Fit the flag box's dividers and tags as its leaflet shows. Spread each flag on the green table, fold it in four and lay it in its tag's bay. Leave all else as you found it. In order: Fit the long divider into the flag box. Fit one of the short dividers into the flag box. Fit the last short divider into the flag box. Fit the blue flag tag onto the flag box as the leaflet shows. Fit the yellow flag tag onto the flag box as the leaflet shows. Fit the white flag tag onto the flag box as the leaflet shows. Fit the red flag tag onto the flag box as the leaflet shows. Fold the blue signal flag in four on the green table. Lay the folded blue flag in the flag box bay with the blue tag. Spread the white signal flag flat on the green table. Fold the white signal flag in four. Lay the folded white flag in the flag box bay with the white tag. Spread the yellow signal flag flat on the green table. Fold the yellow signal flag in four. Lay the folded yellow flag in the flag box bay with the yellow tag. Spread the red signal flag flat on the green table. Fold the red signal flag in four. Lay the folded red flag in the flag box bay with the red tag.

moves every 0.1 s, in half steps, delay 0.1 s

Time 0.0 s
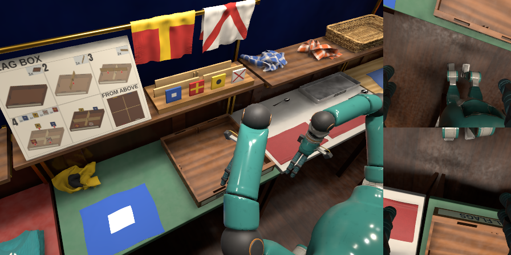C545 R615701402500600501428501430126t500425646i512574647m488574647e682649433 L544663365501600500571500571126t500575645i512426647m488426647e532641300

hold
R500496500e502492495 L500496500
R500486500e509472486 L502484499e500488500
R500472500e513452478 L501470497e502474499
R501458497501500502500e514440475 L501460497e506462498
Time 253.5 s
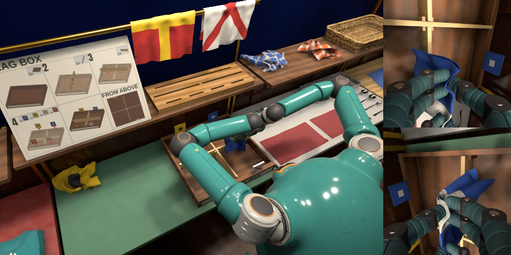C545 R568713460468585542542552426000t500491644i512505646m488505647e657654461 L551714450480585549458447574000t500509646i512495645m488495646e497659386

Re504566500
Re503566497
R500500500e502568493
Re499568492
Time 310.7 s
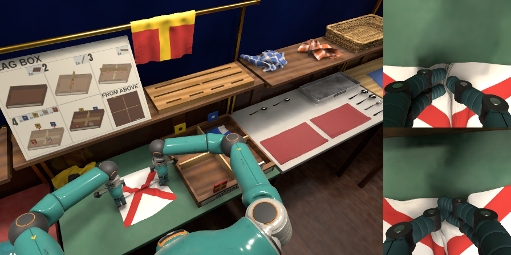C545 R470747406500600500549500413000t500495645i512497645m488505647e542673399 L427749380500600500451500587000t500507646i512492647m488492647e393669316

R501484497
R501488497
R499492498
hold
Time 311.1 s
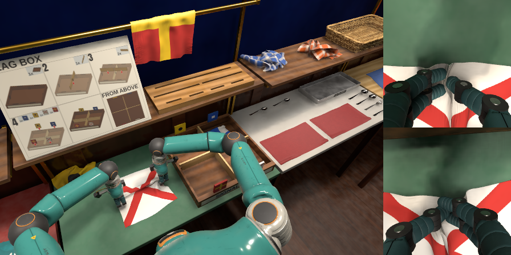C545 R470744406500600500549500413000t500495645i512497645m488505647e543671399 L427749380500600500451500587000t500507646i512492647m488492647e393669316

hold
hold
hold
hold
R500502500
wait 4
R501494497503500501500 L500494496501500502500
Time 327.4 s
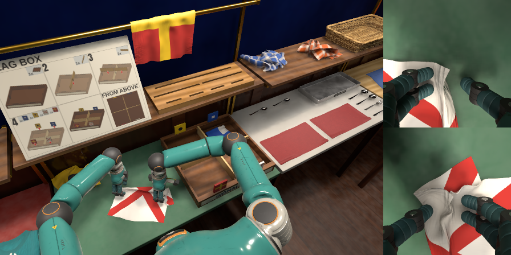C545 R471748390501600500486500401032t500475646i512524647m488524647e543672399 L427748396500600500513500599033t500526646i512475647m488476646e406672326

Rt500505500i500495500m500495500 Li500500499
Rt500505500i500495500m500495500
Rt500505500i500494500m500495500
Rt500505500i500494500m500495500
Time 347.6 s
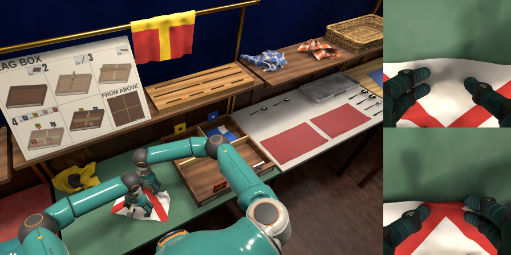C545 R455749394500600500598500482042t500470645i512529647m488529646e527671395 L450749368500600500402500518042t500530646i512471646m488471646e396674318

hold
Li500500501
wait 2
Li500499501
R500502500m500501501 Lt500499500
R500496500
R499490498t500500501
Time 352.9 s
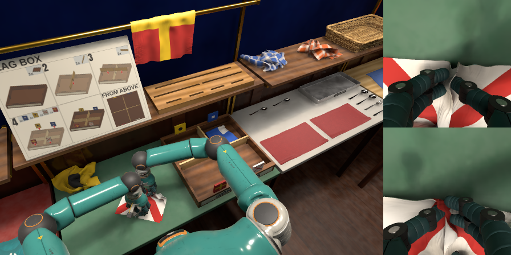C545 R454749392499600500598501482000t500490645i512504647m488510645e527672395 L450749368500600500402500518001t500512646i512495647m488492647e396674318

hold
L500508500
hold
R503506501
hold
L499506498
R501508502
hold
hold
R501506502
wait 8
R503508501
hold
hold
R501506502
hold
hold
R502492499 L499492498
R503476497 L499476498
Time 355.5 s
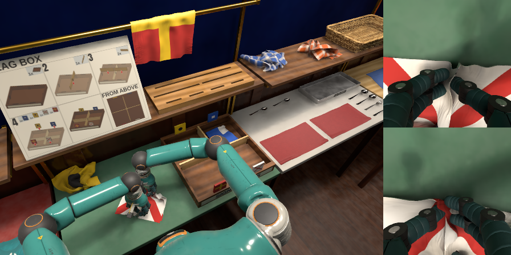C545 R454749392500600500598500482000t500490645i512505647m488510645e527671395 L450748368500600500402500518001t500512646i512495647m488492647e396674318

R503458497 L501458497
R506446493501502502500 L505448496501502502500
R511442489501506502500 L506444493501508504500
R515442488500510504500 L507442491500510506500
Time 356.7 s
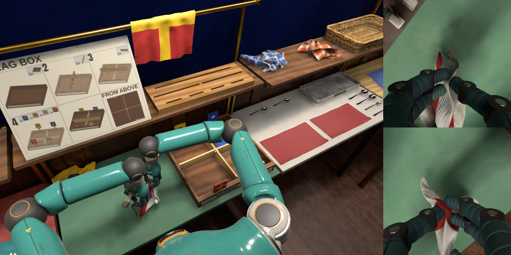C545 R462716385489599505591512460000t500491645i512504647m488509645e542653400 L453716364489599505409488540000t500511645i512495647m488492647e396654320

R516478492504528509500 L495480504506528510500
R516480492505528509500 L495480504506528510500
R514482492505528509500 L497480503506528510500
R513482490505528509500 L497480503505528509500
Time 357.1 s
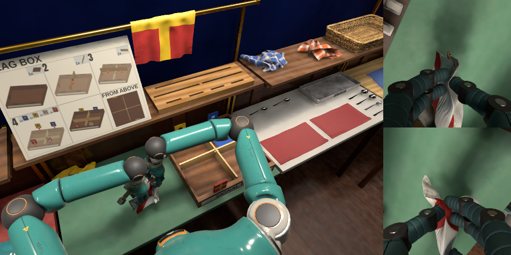C545 R466711384483598513578522441000t500491645i512504647m488509645e547651400 L451711365483598513422478559000t500511645i512495647m488492647e396650320

R513480490507528508500 L496480506505528509500e498476494
R513480490507528506500 L496480506507526508500
R513480489507528506500 L498480505509526507500
R512482487508526505500 L498482505509528507500
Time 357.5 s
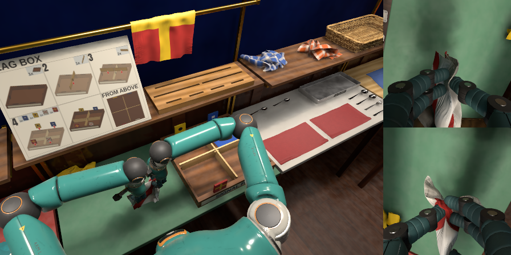C545 R468707382481596521565528429000t500491645i512504647m488509645e548648400 L451707366481596521435472571000t500511645i512495647m488492647e395646318

R511482489508524505500 L498482505509526507500
R509486490508522503500 L498484505507522506500
R505488492506518504500 L500486504506518504500
R504492494503514503500 L499490503505514502500
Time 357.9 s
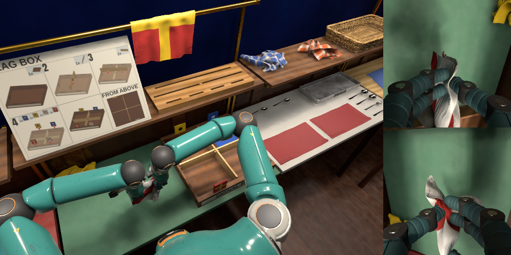C545 R470703380481593531549536421000t500491645i512504647m488509645e546645400 L450703367481593531452464580000t500511645i512495647m488492647e394644316

R503494497503508501500 L499494503
R502498499 L501498502501502502500
hold
L500500500500500500500
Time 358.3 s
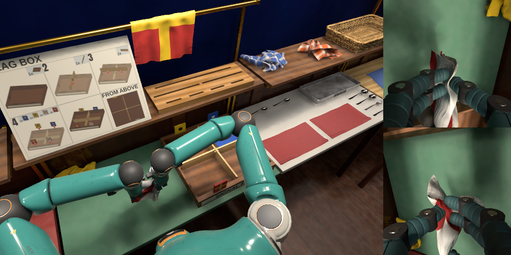C545 R471702379482593533546537419000t500491645i512504647m488509645e545645399 L450702368481593533455462581000t500511645i512495647m488492647e394643316

hold
B500498500
B500496500
B501493500
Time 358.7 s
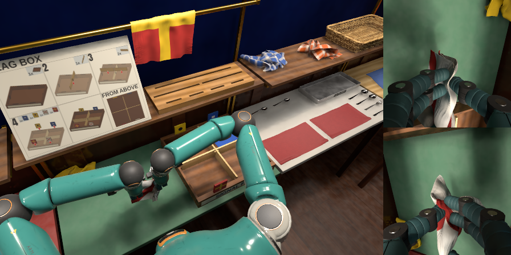C545 R471702380482593533546537419000t500491645i512504647m488509645e546645400 L450702368482593533455463581000t500511645i512495647m488492647e394643316

B501489500
B501486500
B501483500
B501481500
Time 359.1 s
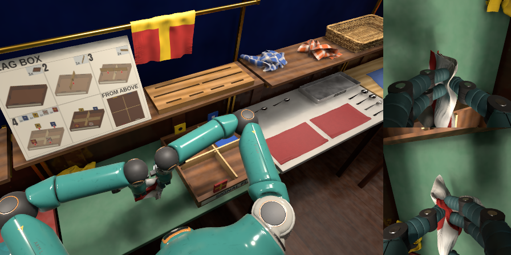C545 R475702383482593533546537419000t500491645i512504647m488509645e551645403 L455702371482593533455463581000t500511645i512495647m488492647e399643319

B501478500
B501476500
B502473499
B502471499
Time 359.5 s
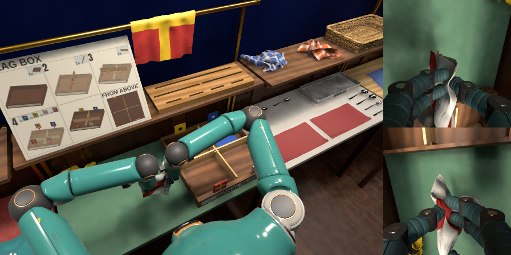C545 R484702388482593533546537419000t500491645i512504647m488509645e560645409 L463702376482593533455463581000t500511645i512495647m488492647e408643325

B502469500
B502467500
B502465500
B502464500
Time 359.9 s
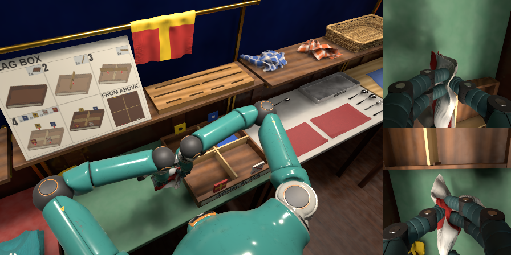C545 R495702395482593533546537419000t500491645i512504647m488509645e572645416 L474702384482593533455463581000t500511645i512495647m488492647e420643333

B502463500
B502462499
B502461499
B502460500
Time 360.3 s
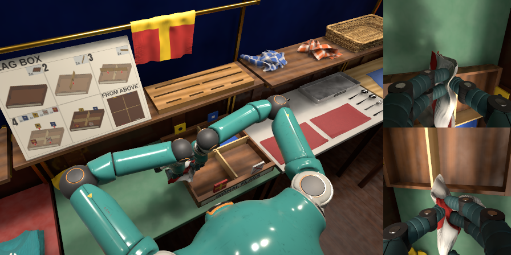C545 R509702404482593533546537419000t500491645i512504647m488509645e586645425 L488702392482593533455463581000t500511645i512495647m488492647e434643342

B503460500
B503460500
B502460500
B502461500
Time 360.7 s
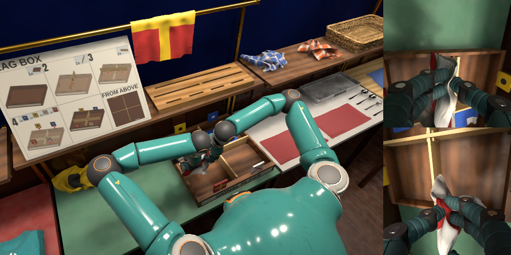C545 R524702414482593533546537419000t500491645i512504647m488509645e600645435 L503702402482593533455463581000t500511645i512495647m488492647e448643351

B502462499
B502463499
B502464500
B502465500
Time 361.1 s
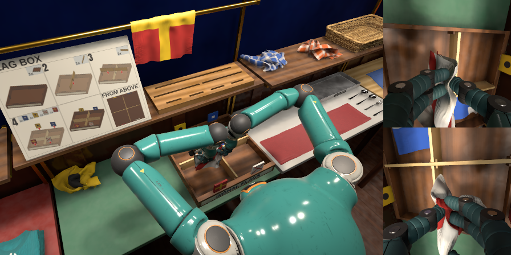C545 R538702423482593533546537419000t500491645i512504647m488509645e614645443 L517702411482593533455463581000t500511645i512495647m488492647e462643360

B502467500
B502468500
B502470500
B502473500
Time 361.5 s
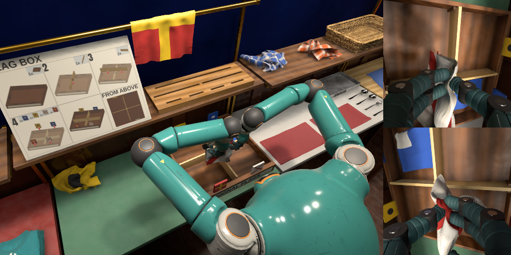C545 R550702430482593533546537419000t500491645i512504647m488509645e626645451 L529702419482593533455463581000t500511645i512495647m488492647e474643368

B502476500
B501478500
B501480499
B501483499
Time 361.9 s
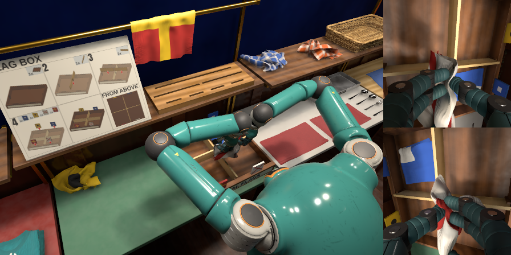C545 R558702436482593533546537419000t500491645i512504647m488509645e634645456 L538702424482593533455463581000t500511645i512495647m488492647e482643373

B501486500
B500489500
B500493500
L499500498 B500496500
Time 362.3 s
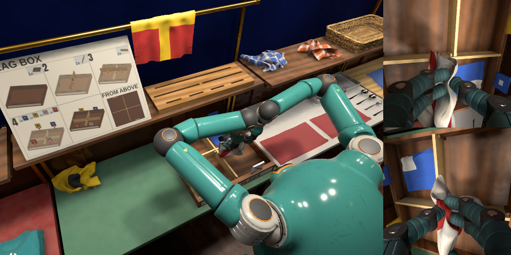C545 R564702439482593533545537419000t500491645i512504647m488509645e638645459 L543702427482593533455463581000t500511645i512495647m488492647e486643376

hold
hold
hold
hold
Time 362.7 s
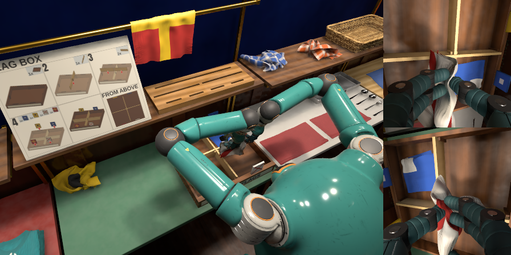C545 R564702439482593533545537419000t500491645i512504647m488509645e639645459 L543702428482593533455463581000t500511645i512495647m488492647e486643376

hold
hold
hold
hold
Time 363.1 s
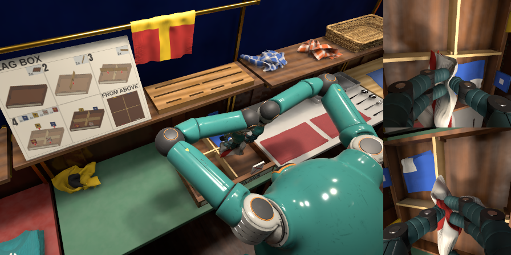C545 R564702439482593533545537419000t500491645i512504647m488509645e639645459 L543702428482593533455463581000t500511645i512495647m488492647e486643376

hold
hold
hold
R502500510503500503500 L502500510503500503500
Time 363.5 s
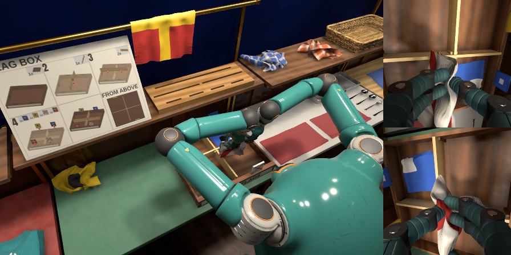C545 R564702439482593533545537419000t500491645i512504647m488509645e639645459 L543702428482593533455463581000t500511645i512495647m488492647e486643376

R504502522508500503500 L504502522508500503500
R507502534510500505500 L505502535510500505500
R505502541512500508500 L505502541511500506500
R507504545514500509500 L507502545514500509500
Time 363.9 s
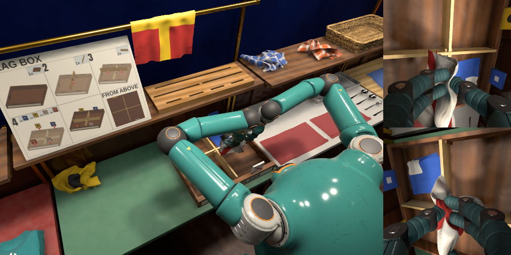C545 R565702445479590538544543421000t500491645i512504647m488509645e643645459 L544702433479590538456457579000t500511645i512495647m488492647e489644379

R507504547516500509500 L507502547516498509500
R508502548516500509500 L507502547516500509500
R508504548514500508500 L507502545516500507500
R505506547514500508500 L503504546516500507500
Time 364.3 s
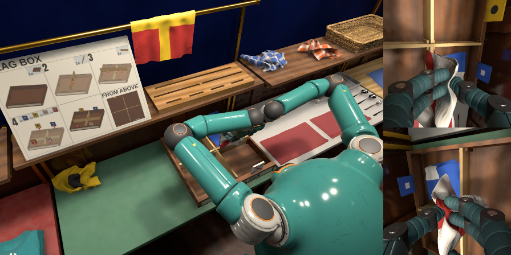C545 R566702455473584548541555427000t500491645i512504647m488509645e650647459 L545703443473584547459446573000t500511645i512495647m488492647e494645384

R503506546514500508500 L501506547514500508500
R497508546514500508500 L496510545514500508500
R492512546514500508500 L491512544512500508500
R488514546511500506500 L487514544511500506500
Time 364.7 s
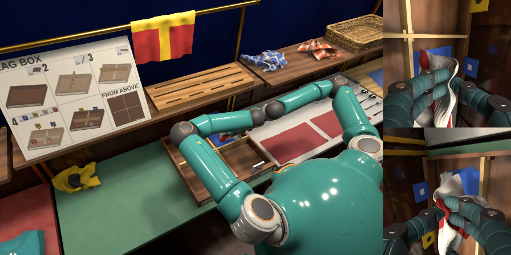C545 R566704465469577556538564433000t500491645i512504647m488509645e654650460 L545704453469577555462436567000t500511645i512495646m488492647e498647387

R487516544510500505500 L486516542510500505500
R485516540508500505500 L485518538508500505500
R490520534506500504500 L488520535506500504500
R493528522500500500500 L493528522499500498500
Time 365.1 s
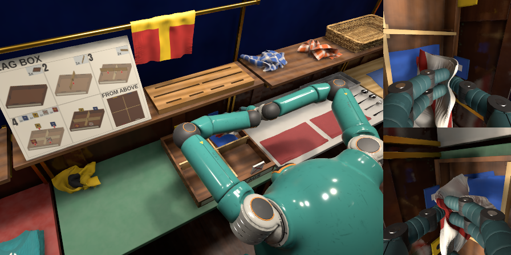C545 R563707474466572561535569437000t500491645i512504647m488509645e654653460 L542708462466572560465431563000t500511645i512495646m488492647e500651389

R499536509492500497500 L498536507492500495500
R504538494486500492500 L504538494486500492500
R511536483481500490500 L511536483483500489500
R514534475481500490500 L514532475482500488500
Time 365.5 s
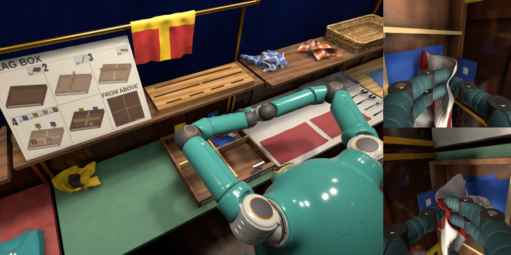C545 R563715475469577556538564433000t500491645i512504647m488509645e653656460 L542715463469577555462437568000t500511645i512495646m488492647e500655389

R516530470481500490500 L516532470481500490500
R517530468480500488500 L517530468481500490500
R519528467481500490500 L517528468481500490500
R519526465481500490500 L519526467480500488500
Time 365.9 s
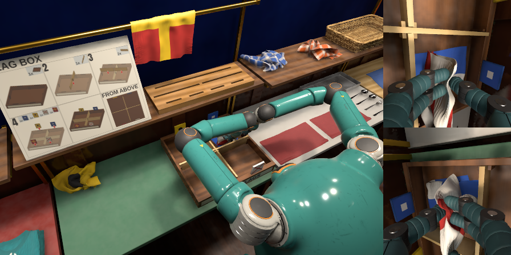C545 R567722469475586544542550425000t500491645i512504647m488509645e653657460 L546722457475586544458450575000t500511645i512495646m488492647e500658389

R520522464481500490500 L520524464480500488500
R520520464481500490500e500496500 L520522464483500489500
R520522464481500490500 L520522464483500489500
R519522465483500489500 L520522464481500490500e500506500
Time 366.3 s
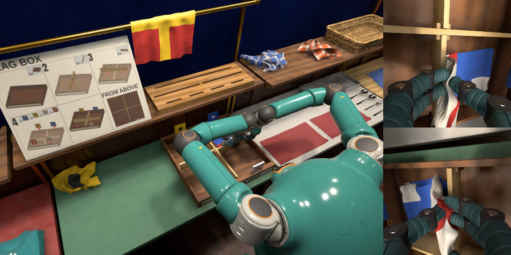C545 R571727460482593531545536419000t500491645i512504647m488509645e653657460 L550727449482593531454464581000t500511645i512495647m488492647e500661389

R520524464483500489500 L520522464483500489500
R520524464484500491500 L519524467486500491500
R519526465486500492500 L519526467486500492500
R519528467486498492500 L519528467487502494500
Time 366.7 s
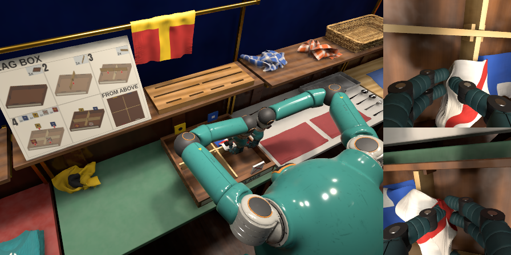C545 R576732453488597520547523415000t500491645i512505647m488509645e653660460 L555733441489597520452477585000t500511645i512494647m488492647e500663389

R519530467486498492500 L519528465487500494500
R519528467489500494500 L519530465489500494500
R517528468489500494500 L517530468489500494500
R515530473492500495500 L515530473491500493500
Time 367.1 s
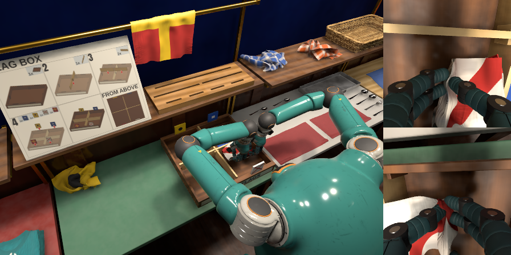C545 R580739445494599511549513414000t500491645i512505647m488509645e654663460 L559739433494599511451487586000t500510645i512494647m488492647e500668388

R511530479492500497500 L511528479492500495500
R509526484495500498500 L509526484
R506520489 L506520489497500499500
R504510494499500498500 L504512494
